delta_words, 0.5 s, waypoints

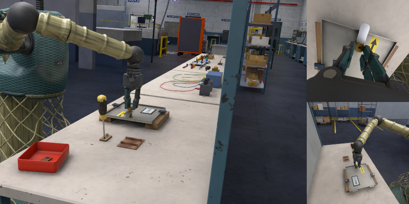R -76 373 1414, 0 100 0, -96 0 28, 25. Camera 466, 2 24 97, 100 -7 0

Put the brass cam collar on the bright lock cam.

R down 3 tipaway 0 close 25
